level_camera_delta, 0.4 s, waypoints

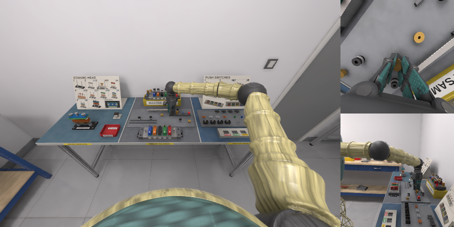R 7 640 739, 0 100 1, -50 -1 86, 16. Head -10 42. Camera 685, 0 67 74, 100 0 0

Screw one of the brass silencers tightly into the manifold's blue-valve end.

R476468482500473499494
